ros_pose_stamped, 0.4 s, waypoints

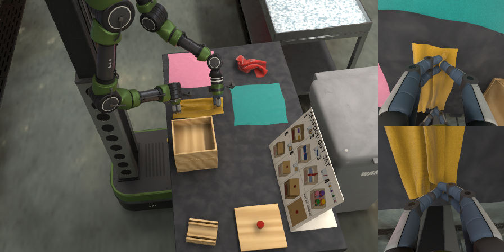R 234 -68 26, 0 0 -100, 1 -100 0, 0, tips 0 -5 146, 12 2 147, -12 5 148. L 439 -67 39, 0 0 -100, 1 -100 0, 0, tips 0 7 147, 12 -6 148, -12 -6 148. Base. Camera 300 -1272 1566, -1 58 -81, 99 -8 -7
right_pose: {position: {x: 0.2337, y: -0.0679, z: 0.0259}, orientation: {x: 1.000, y: 0.006, z: 0.000, w: 0.000}}
right_gripper: {position: 0.0000}
right_thumb: {thumb_x: 0.0000, thumb_y: -0.0055, thumb_z: 0.1462}
right_index: {index_x: 0.0115, index_y: 0.0016, index_z: 0.1467}
right_middle: {middle_x: -0.0115, middle_y: 0.0052, middle_z: 0.1482}
left_pose: {position: {x: 0.4391, y: -0.0666, z: 0.0389}, orientation: {x: 1.000, y: 0.004, z: 0.000, w: 0.000}}
left_gripper: {position: 0.0000}
left_thumb: {thumb_x: 0.0000, thumb_y: 0.0066, thumb_z: 0.1470}
left_index: {index_x: 0.0115, index_y: -0.0062, index_z: 0.1482}
left_middle: {middle_x: -0.0115, middle_y: -0.0064, middle_z: 0.1476}
base: {forward: 0.0000, left: 0.0000, turn_left: 0.000}

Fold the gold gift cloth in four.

right_pose: {position: {x: 0.2323, y: -0.0643, z: 0.0504}, orientation: {x: 1.000, y: 0.007, z: 0.000, w: 0.000}}
right_gripper: {position: 0.0004}
right_thumb: {thumb_x: 0.0000, thumb_y: 0.0053, thumb_z: 0.1413}
right_index: {index_x: 0.0115, index_y: -0.0050, index_z: 0.1439}
right_middle: {middle_x: -0.0115, middle_y: -0.0053, middle_z: 0.1439}
left_pose: {position: {x: 0.4407, y: -0.0624, z: 0.0591}, orientation: {x: 1.000, y: 0.004, z: 0.000, w: 0.000}}
left_thumb: {thumb_x: 0.0000, thumb_y: -0.0059, thumb_z: 0.1412}
left_index: {index_x: 0.0115, index_y: 0.0055, index_z: 0.1433}
left_middle: {middle_x: -0.0115, middle_y: 0.0021, middle_z: 0.1439}
base: {forward: 0.0000, left: -0.0002, turn_left: 0.000}
